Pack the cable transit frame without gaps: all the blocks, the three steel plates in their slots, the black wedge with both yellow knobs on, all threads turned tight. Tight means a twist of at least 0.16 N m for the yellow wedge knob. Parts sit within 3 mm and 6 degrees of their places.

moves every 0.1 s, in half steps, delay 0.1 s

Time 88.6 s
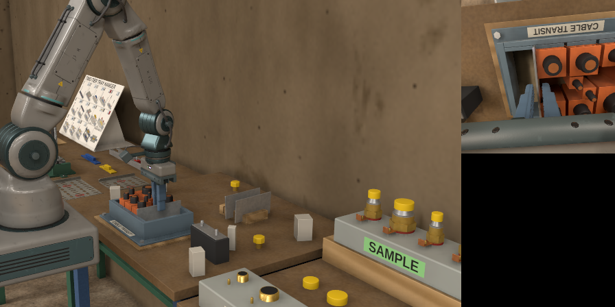C514 R453639637500600500443500582012e427502608

hold
hold
R502472502
R510446504500500500508
R536438520
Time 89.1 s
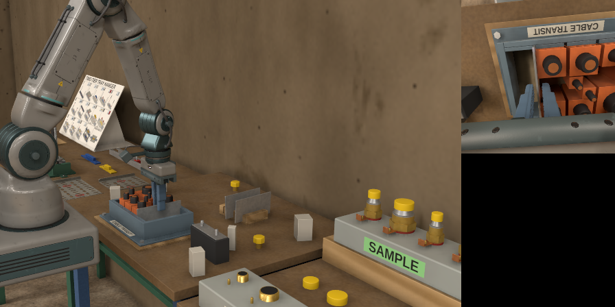C514 R453636638501600500443500582013e424499605

R566454537500498500500
R589478553500496500500
R597498557500494500500
R599510557
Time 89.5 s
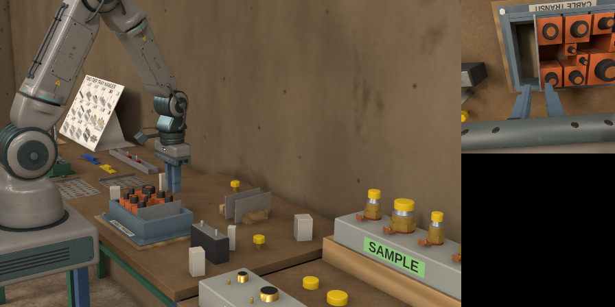C514 R467628646501600500442500581020e429502607

R601514559500496500500
R601512559500496500500
R601510557500494500500
R601510557
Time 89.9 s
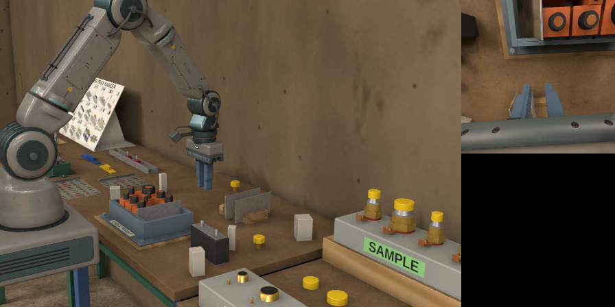C514 R485630656500600500439500580020e439510613

R599512557500496498500
R589512553500496498500
R573508545
R544504527
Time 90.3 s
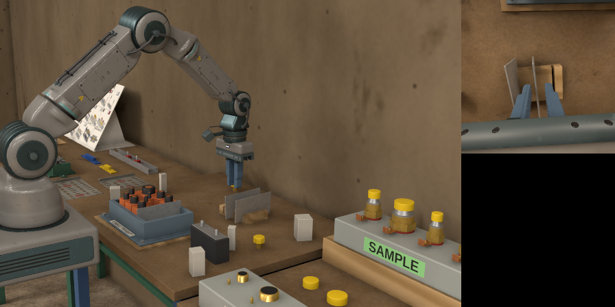C514 R506633668500600499437500577020e453526621

R518502510
hold
hold
hold
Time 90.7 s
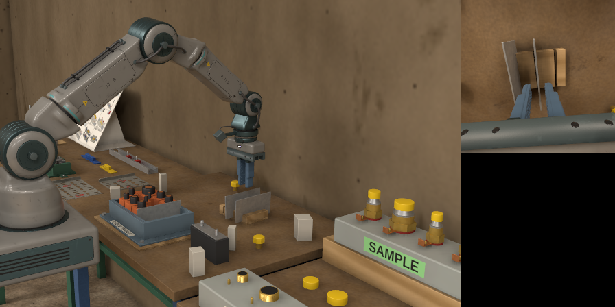C514 R510633671500600500437500577020e454528622

R500512500500498500500
R502526498
R502538498
R502536498502500500500
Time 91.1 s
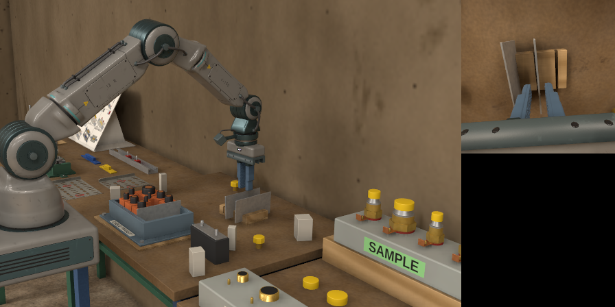C514 R510637671500600500436500577020e455531622

R500522500
hold
hold
R500500500500500500480
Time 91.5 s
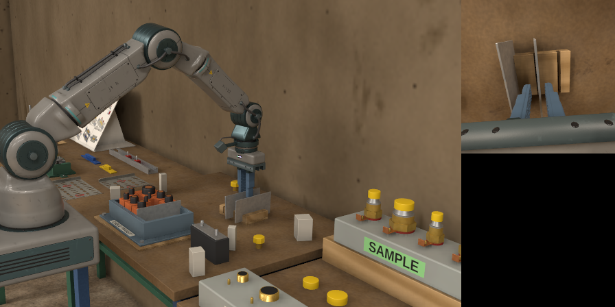C514 R510640671500600500436500577020e456532622

hold
hold
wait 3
R500488500
R498474498
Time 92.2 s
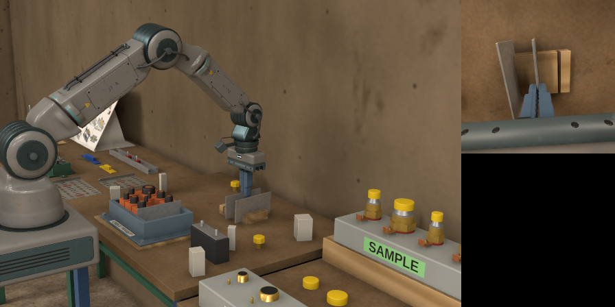C514 R510640671500600500436500577002e456532622

R490454496
R474442490
R444438479500502500500
R416444469500504500500
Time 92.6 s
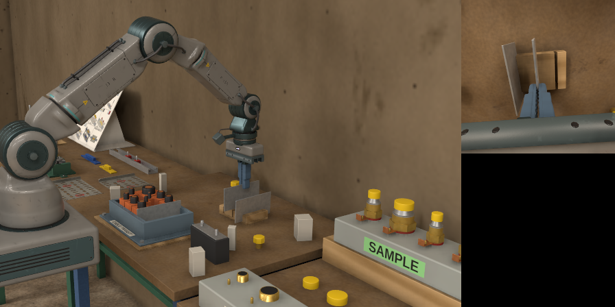C514 R507631669500600501436500577002e450523619

R398452463
R392458461498504502500
R392460461498506502500
R392460461500506502500
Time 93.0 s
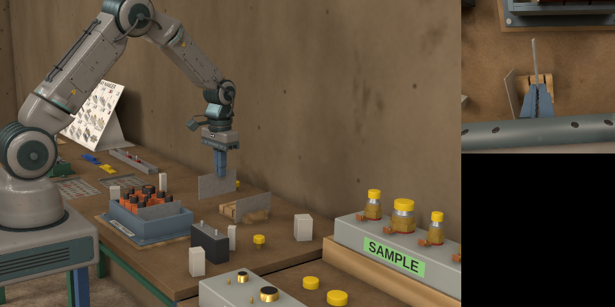C514 R487622662500600500438500579002e435508612

R392460461500504502500
R392462461500504502500
R392472461498506502500
R394486463
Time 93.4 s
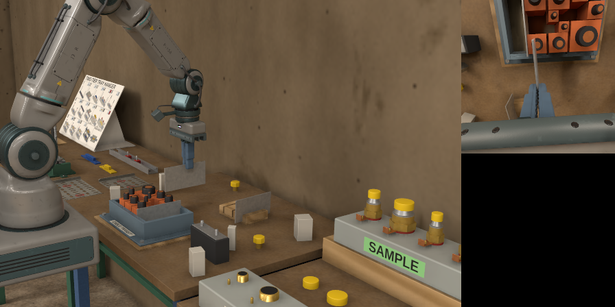C514 R465615654500600501441500581002e419497604

R412508469500504500500
R436526477
R466522488
R488510496
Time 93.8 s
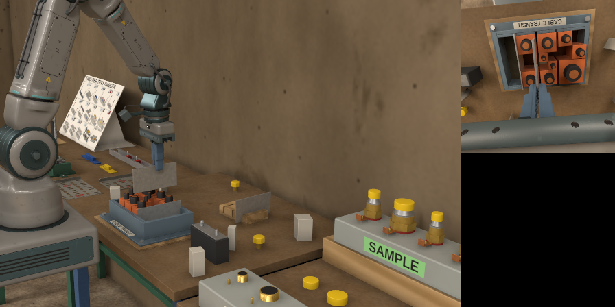C514 R449617648500600500443500582002e412494601

hold
hold
hold
R500512500
R500524500
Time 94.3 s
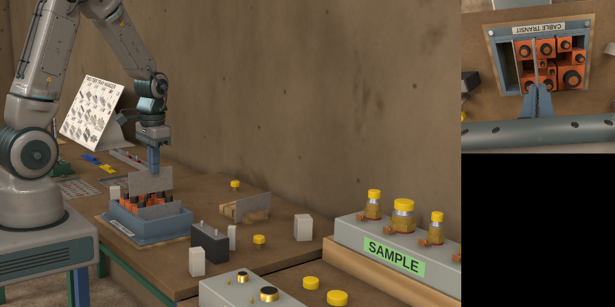C514 R449618648500600500443500582002e412494601

R502534500498500502500
R502532500
R502532500
R500532500
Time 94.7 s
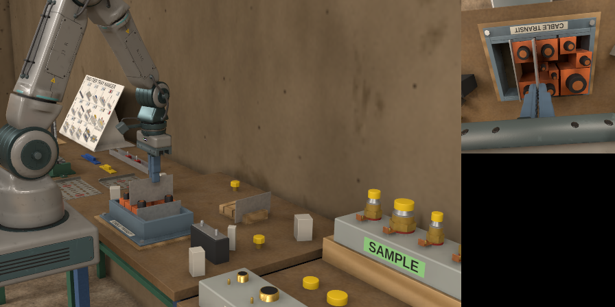C514 R449625648499600499443500582002e417497605

R500538500
R500542500
R500546498
R500544498e532522522
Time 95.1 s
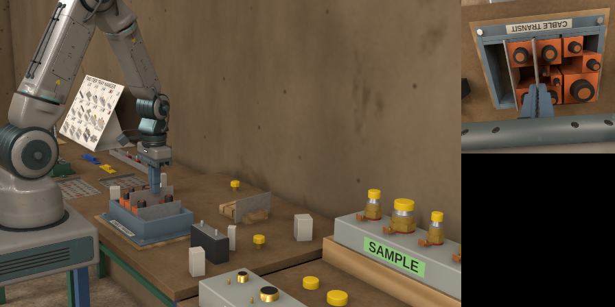C514 R449632648499600499443500582002e421499609

R500528500
R500510500
hold
hold
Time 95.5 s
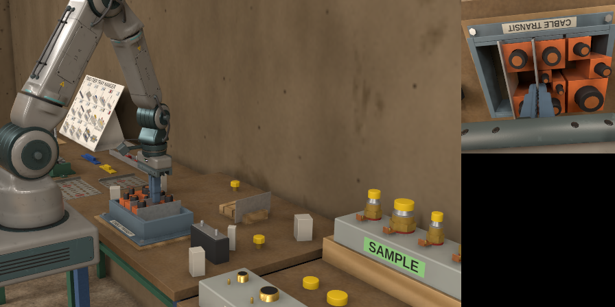C514 R449638648499600500443500582002e425502612

R500498500500500500510
hold
hold
hold
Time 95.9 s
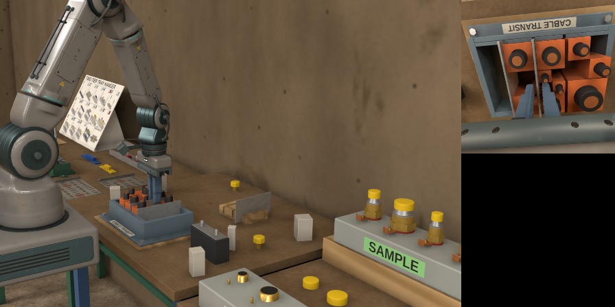C514 R449637648499600500443500582012e425502612

hold
hold
R504474500
R514452502500500500508
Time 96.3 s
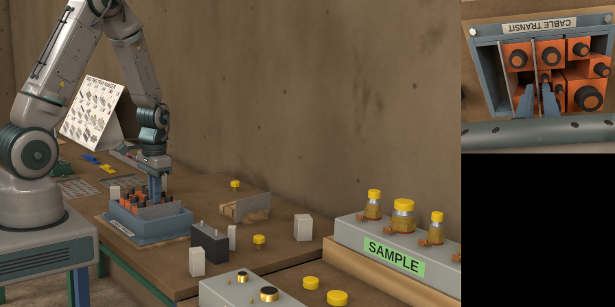C514 R449636648499600499443500582012e424501611

R546450507500498500500
R580468513500496500500
R606490519500496500500
R614504519500496500500
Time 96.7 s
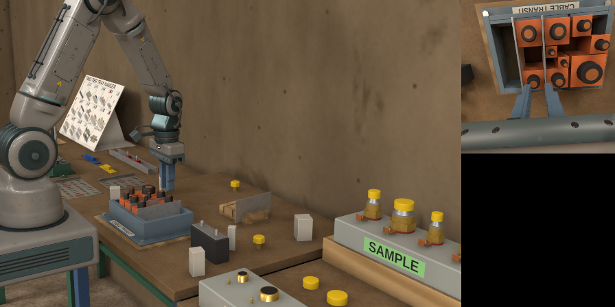C514 R460629650499600500442500581020e425500608

R614510519500496500500
R614510519500494498500
R614510519
R612510519500496498500
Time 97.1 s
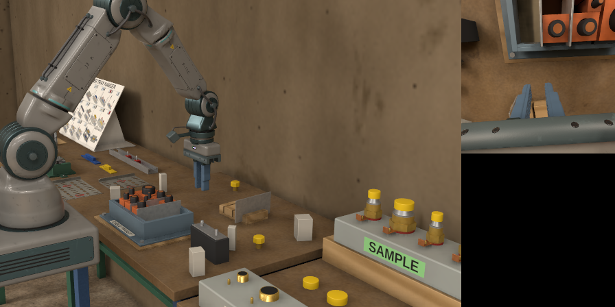C514 R486631654500600500439500579020e441511611

R612510519500496500500
R612510519500496500500
R602508517502496498500
R584508515502496498500
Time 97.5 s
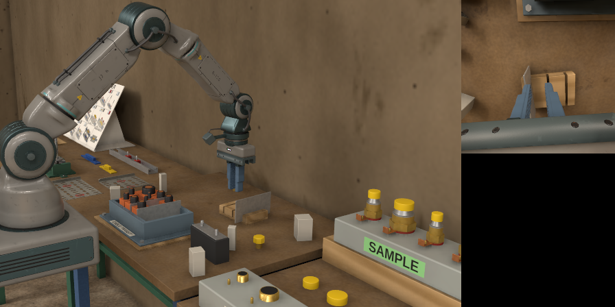C514 R508633658499600500437500577020e453522614

R550504509
hold
hold
hold
